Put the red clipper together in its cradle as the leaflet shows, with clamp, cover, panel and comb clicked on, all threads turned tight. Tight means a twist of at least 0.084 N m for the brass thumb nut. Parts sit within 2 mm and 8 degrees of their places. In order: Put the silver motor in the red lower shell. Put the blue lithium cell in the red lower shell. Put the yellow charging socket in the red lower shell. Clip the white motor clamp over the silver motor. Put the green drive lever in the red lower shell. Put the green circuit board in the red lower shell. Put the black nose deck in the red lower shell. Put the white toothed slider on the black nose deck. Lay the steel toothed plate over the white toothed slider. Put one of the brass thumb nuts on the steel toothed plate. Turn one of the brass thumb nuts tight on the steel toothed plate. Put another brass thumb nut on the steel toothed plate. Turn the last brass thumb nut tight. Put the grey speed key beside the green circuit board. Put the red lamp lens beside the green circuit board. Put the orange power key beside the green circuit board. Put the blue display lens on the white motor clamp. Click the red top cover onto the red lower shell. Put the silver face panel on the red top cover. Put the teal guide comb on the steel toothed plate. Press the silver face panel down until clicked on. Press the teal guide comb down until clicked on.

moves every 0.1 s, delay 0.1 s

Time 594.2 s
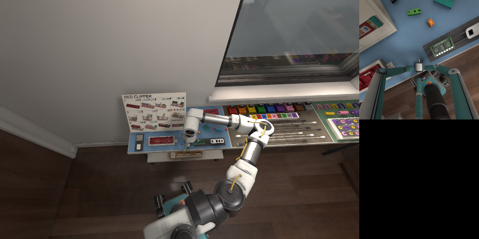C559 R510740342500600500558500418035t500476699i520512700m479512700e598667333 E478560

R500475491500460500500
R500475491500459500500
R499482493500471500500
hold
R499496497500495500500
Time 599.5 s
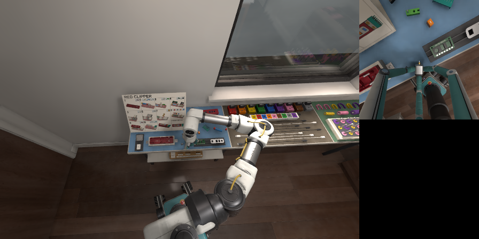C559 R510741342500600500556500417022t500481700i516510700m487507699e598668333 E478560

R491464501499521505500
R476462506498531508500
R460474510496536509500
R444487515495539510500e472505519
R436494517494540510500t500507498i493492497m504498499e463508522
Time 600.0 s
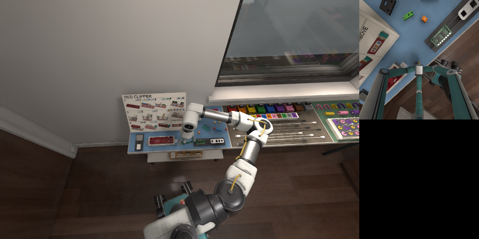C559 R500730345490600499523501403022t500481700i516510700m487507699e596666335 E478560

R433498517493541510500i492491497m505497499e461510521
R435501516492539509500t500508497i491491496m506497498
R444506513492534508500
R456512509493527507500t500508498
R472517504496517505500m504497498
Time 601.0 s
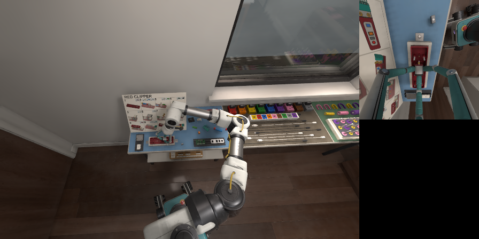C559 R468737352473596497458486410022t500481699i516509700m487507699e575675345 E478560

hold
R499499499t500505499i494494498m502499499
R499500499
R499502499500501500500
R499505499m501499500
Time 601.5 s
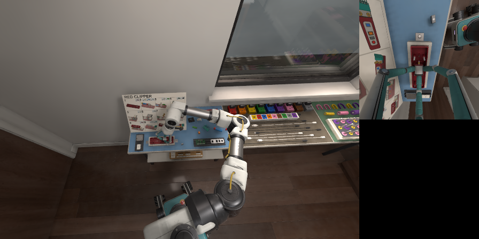C559 R467737353473596497458486410022t500481699i516509700m487507699e575675345 E478560

R500506499
R500506499
R500504499
R500503498
hold
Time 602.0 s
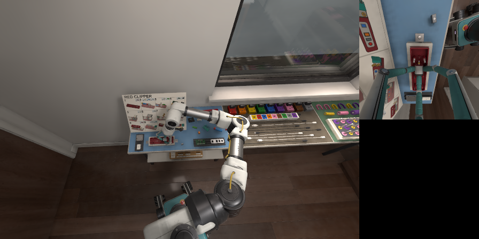C559 R468740353473596497458486411023t500481699i516509700m487507699e575676345 E478560

R501501498t500504499i496495498
Rt500501500i499498500m501500500
Rt500499500i501500500m499500500
Rt500498500i501500500m499501500
Rt500497500i502500500m498501500
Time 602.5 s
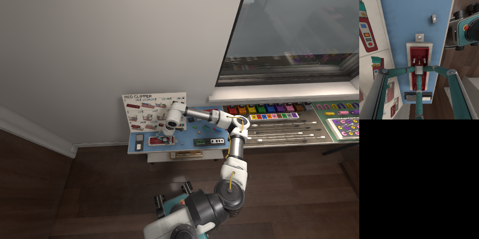C559 R468740353473596498458486411024t500481699i517511700m486508700e575676345 E478560

Rt500496501i503501500m497501500
Rt500495501m497501500
Rt500495501i504501500
Rt500494501
Rt500494501i501500500
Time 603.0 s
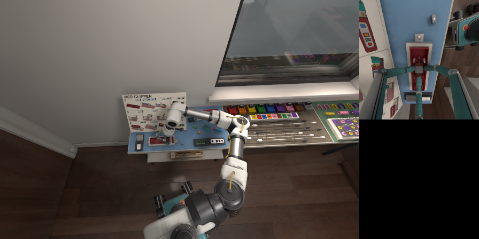C559 R468740353473596498458486411030t500479699i520512700m483509700e575676345 E478560

Rt500494501
R501500500
R501498499t500498501
R502494500
R502490499
R503485499
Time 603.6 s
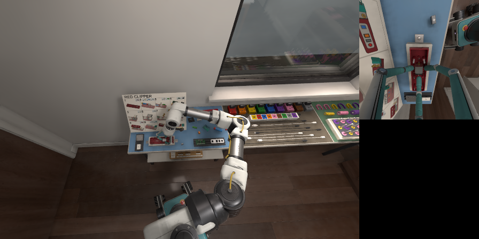C559 R468739353473596497458486411033t500475700i520512700m483509700e576676344 E478560

R503484499t500502500m498502500
R503487499t500503499
Ri499500500
R500497499
hold
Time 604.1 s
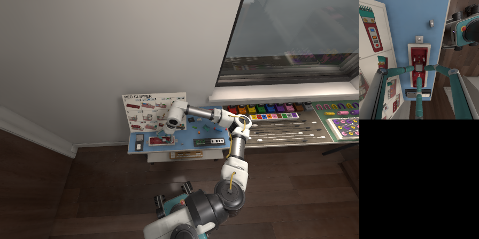C559 R470734353473596497458486411032t500478699i520512700m481511700e577674344 E478560

hold
R510489501501497499500t500495500i504502500m495503500
R523481504502494499500
R541481509503489498500i504502500m496502500
R554489512504485496500
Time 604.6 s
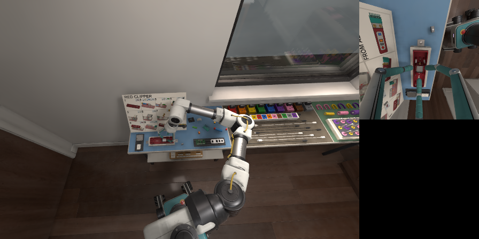C559 R477730354474597498463488408041t500473699i523513700m476514700e582671343 E478560

R562495514505482495500
R565498515505481495500
R567499515505480495500
R567499516504480495500e542485470
R566498516504480495500
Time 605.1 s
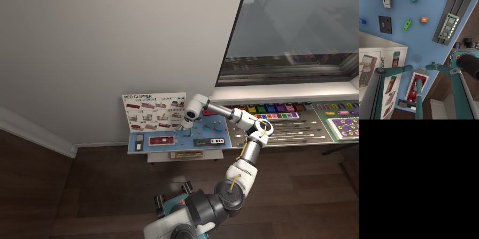C559 R502729361480598498487496401042t500473699i524514700m476514700e597667334 E478560

R566498516504480495500
R566499515504480495500
R566499515503480495500
R566499516503481494500
R566498516503481494500
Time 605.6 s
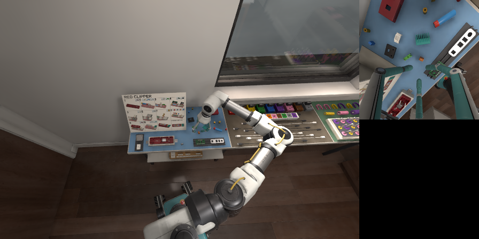C559 R534730369488599498519501402042t500473699i524514700m476514700e614660318 E478560

R566498516503480494500
R566499515502480495500
R562503515502480495500
R555509513502481495500
R539523509502484495500
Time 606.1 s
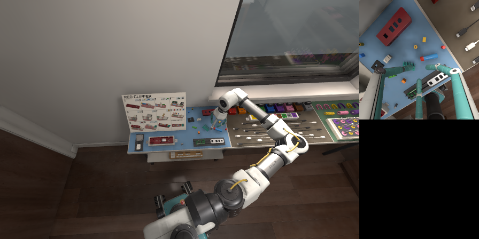C559 R561731376496600499547501412042t500473699i524514700m476514700e622656308 E478560

R522534504501487496500
R509529501
hold
R500504499
hold
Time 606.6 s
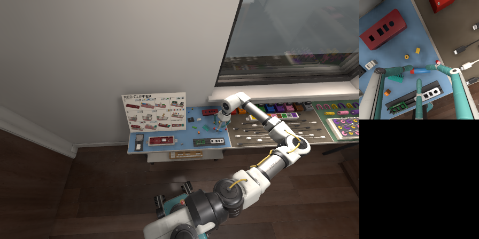C559 R567741377499600500556500417042t500473699i524514700m476514700e622657307 E478560

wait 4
R499498499
hold
hold
R500505499500496499500
R501512500500493499500
R501515499
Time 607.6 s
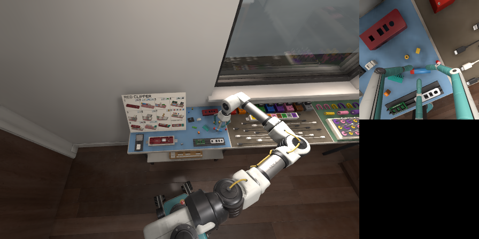C559 R568742378500600500558500419042t500473699i524514700m476514700e622658308 E478560

R500513499
R500508498
hold
R499500499
hold
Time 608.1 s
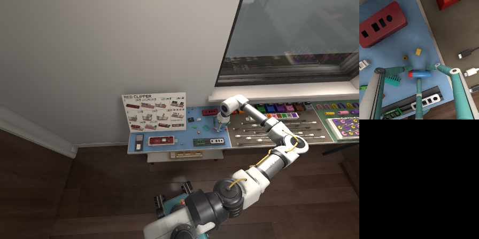C559 R568747378500600500561500421042t500473699i524514700m476514700e622658308 E478560

hold
Rt500504500i495497500m505497500
hold
Rt500504500i495497500
Rt500504501i495497500m505497500
Rt500504501i495497500m505497500
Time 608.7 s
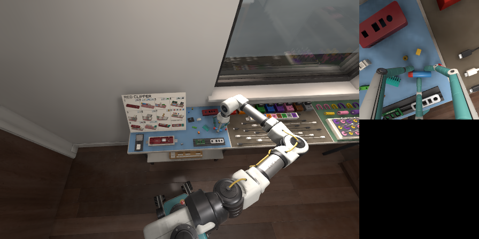C559 R568747378500600500561500421030t500478699i518510700m481511700e622659308 E478560

Rt500505500i495497500m505497500
Rt500506500i495497500m501500500
Rt500507499i500500499
hold
Rt500502499i497499499m503498499
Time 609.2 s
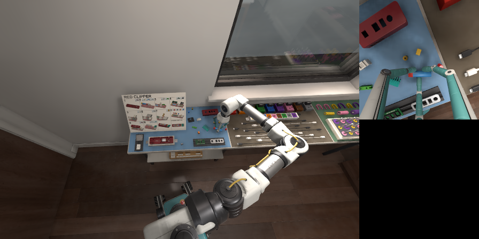C559 R568747378500600500561500421022t500486700i515508699m482511700e622659308 E478560

Rt500504499i491496498m509493497
Rt500508497i486493496m514490494
Rt500511496i486493495m518489493
Ri489497496
R499497499i490497496m516491494
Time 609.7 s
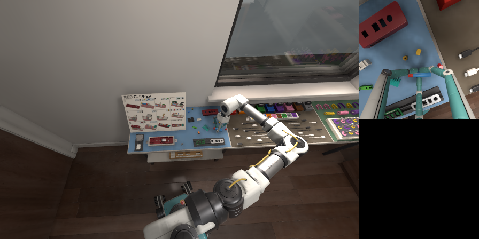C559 R568746378500600500561500421012t500490698i507501697m484510700e622659308 E478560

R499496499i491499497m515490494
R499493499t500506498m515489494
R499490499i491501498m514488494
R500488499
R500487498
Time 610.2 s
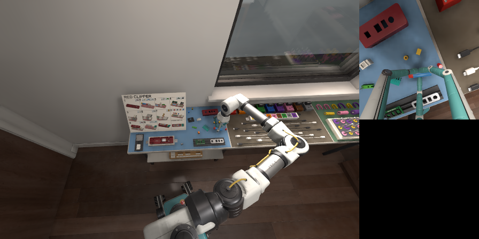C559 R568744378500600500561500421011t500491697i507500697m484511700e622658308 E478560

R500489498
Ri491502497m515488494
R499496499
Ri490503498
hold
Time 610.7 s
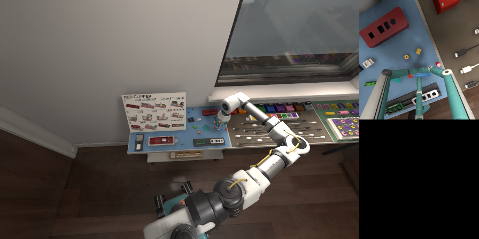C559 R568742377500600500561500421011t500491697i507500697m484510700e622658307 E478560

hold
R496479498500485500500
R491462497500470500500
R475460493500456500500
R458472488500449500500t500505499i490504497m515488494
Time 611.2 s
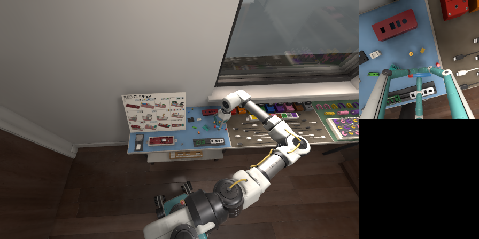C559 R566734377500600500576500435011t500491697i506500697m483510700e622657308 E478560

R442486485500445500500e483505525
R433493483500444500500
R430496482500443500500t500506498i492498497m517491494
R429498481500443500500
R429499482499443501500
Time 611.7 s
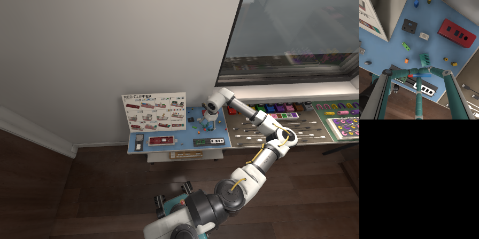C559 R538729370500600500598500520011t500491698i506500697m483511700e611660322 E478560

R429499482499444501500
R429498482500444501500i491500497m515489494
R429498481500444501500e453508535
R429498481500443501500m514488494
R429498481500443500500
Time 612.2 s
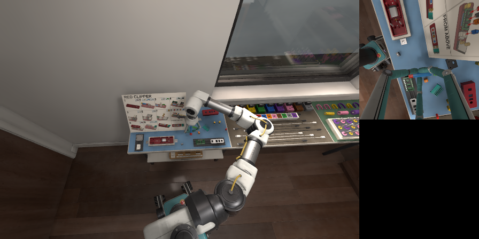C559 R507729363500600499550501587011t500491698i506500697m484511700e592665338 E478560

R430499481501443500500
R430499482501444501500
R430499482501444501500
R430499481500444501500
R430500482500443500500
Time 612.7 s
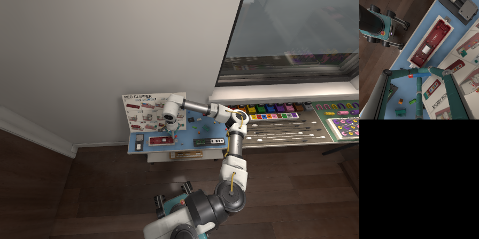C559 R478730356500600500468500595011t500491698i506500697m483510700e565668350 E478560

R433501483500444500500
R445507485501451500500i491501497m514488494
R460514489501461501500
R477520493501476501500
R490521496
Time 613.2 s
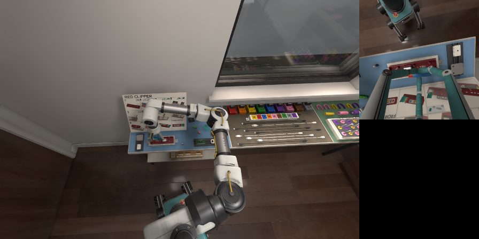C559 R457734351500600500416500555011t500491698i506500697m483510700e545669353 E478560

R497515498
hold
R500501499
hold
R500499499500500500500
hold
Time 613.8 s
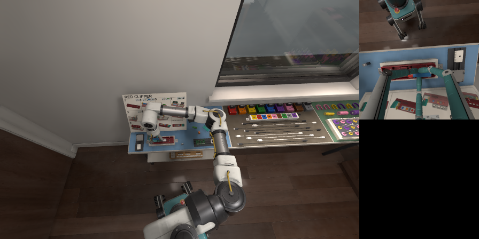C559 R456738351500600501415500552011t500491698i506500697m483510700e545671352 E478560

R499499498500499500500
R499499498500497500500
R499501498500496500500
R499503498
R499505498i491502497m514488494
R499506498
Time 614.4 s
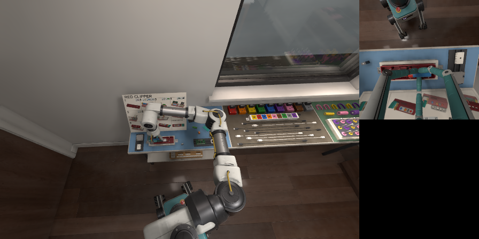C559 R456739351500600500413500549011t500491698i506500697m483510700e544671352 E478560

R500506499
R500505499i492499497m517491494
R500503499
R499502499
R499501499
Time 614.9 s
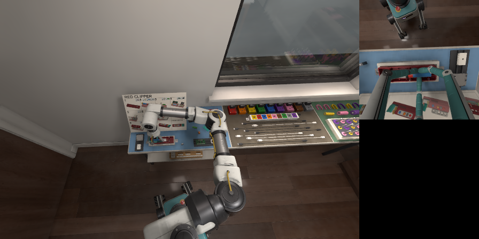C559 R456742350500600500413500549011t500491698i506500697m483510700e545672352 E478560

hold
hold
Rm515489494
hold
R500500499
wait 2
R500501499
Rt500504498i494500498m511491496
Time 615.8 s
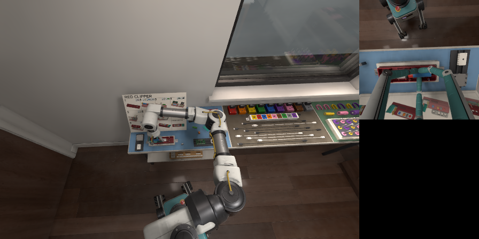C559 R456742351500600500413500549011t500491698i506500697m483510700e544673352 E478560

R500501499t500501500i498500500m504497499
R500501499t500499500i501500500m499500500
Rt500499500i501501500m499501500
Rt500498500i502502500m498501500
Rt500497500i502502500m497502500
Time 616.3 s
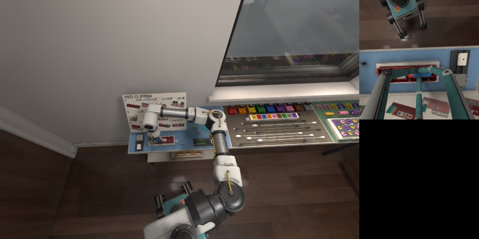C559 R456742351500600501413499549013t500490698i507500697m483510700e545673352 E478560

Rt500492501i507506501m494503501
Rt500489501i511509502m492504501
Rt500489501i510508502m491505501
Rt500488502i509507502m489506501
Rt500489502i508507502m488506501
